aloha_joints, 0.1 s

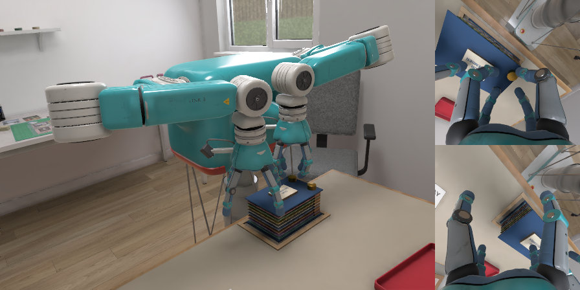R joints 82 77 -68 131 101 -86 -18, 347 -258 965, 0 1 -100, -1 100 1, 126, tips 0 -73 123, 72 0 123, 0 73 123, -72 0 123. L joints 110 10 -79 88 -76 82 -88, 325 -111 969, 1 -1 -100, -99 11 -1, 41, tips 0 27 123, 27 0 123, 0 -27 123, -27 0 123. Torso joints 402. Base. Camera 780 -653 1308, -76 55 -36, 61 79 -8
[1.915, 0.174, -1.381, 1.530, -1.323, 1.425, -1.528, 0.33, 0.000, 0.027, 0.123, 0.027, 0.000, 0.123, 0.000, -0.027, 0.123, -0.027, 0.000, 0.123, 1.433, 1.340, -1.187, 2.290, 1.756, -1.507, -0.322, 1.00, 0.000, -0.073, 0.123, 0.072, 0.000, 0.123, 0.000, 0.073, 0.123, -0.072, 0.000, 0.123, 0.402, 0.000, 0.000, 0.000]

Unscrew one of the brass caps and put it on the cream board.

[1.887, 0.170, -1.348, 1.537, -1.354, 1.466, -1.985, 0.33, 0.000, 0.028, 0.123, 0.027, 0.000, 0.123, 0.000, -0.028, 0.123, -0.028, 0.000, 0.123, 1.432, 1.340, -1.187, 2.290, 1.756, -1.507, -0.322, 1.00, 0.000, -0.073, 0.123, 0.072, 0.000, 0.123, 0.000, 0.073, 0.123, -0.072, 0.000, 0.123, 0.402, 0.000, 0.000, -0.001]
